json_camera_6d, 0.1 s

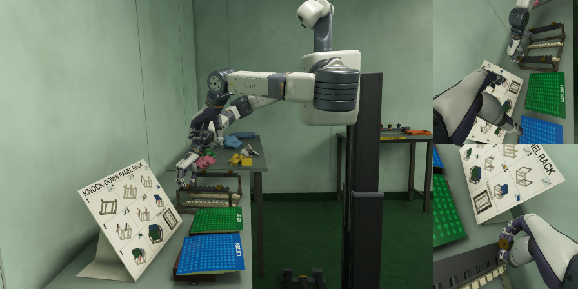R -125 174 1358, 5 98 16, -83 14 -54, 18, tips 12 31 123, 24 64 125, 6 64 124, -10 41 58, -21 40 53. L -20 -5 1037, 4 98 17, 57 11 -81, 96, tips 15 12 123, 21 -106 124, 4 -106 125, -13 -107 122, -28 -104 102. Base. Camera 1336, -5 -99 -16
{"right": {"position": [-0.125, 0.174, 1.358], "rotation": [0.550, 0.108, -0.828, -0.833, 0.135, -0.536], "gripper": 0.018, "thumb": [0.012, 0.031, 0.123], "index": [0.024, 0.064, 0.125], "middle": [0.006, 0.064, 0.124], "ring": [-0.010, 0.041, 0.058], "little": [-0.021, 0.040, 0.053]}, "left": {"position": [-0.020, -0.005, 1.037], "rotation": [0.821, -0.131, 0.555, 0.569, 0.112, -0.815], "gripper": 0.096, "thumb": [0.015, 0.012, 0.123], "index": [0.021, -0.106, 0.124], "middle": [0.004, -0.106, 0.125], "ring": [-0.013, -0.107, 0.122], "little": [-0.028, -0.104, 0.102]}, "base": [0.000, 0.000, 0.000]}

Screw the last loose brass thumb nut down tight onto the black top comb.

{"right": {"position": [-0.127, 0.173, 1.359], "rotation": [0.502, 0.117, -0.857, -0.863, 0.129, -0.488], "gripper": 0.002, "thumb": [0.020, 0.055, 0.113], "index": [0.022, 0.050, 0.120], "middle": [0.005, 0.053, 0.119], "ring": [-0.010, 0.042, 0.057], "little": [-0.021, 0.040, 0.052]}, "left": {"position": [-0.020, -0.005, 1.037], "rotation": [0.821, -0.131, 0.555, 0.568, 0.112, -0.815], "gripper": 0.096, "thumb": [0.015, 0.012, 0.123], "index": [0.021, -0.106, 0.124], "middle": [0.004, -0.106, 0.125], "ring": [-0.013, -0.107, 0.122], "little": [-0.028, -0.104, 0.102]}, "base": [0.000, 0.000, 0.000]}
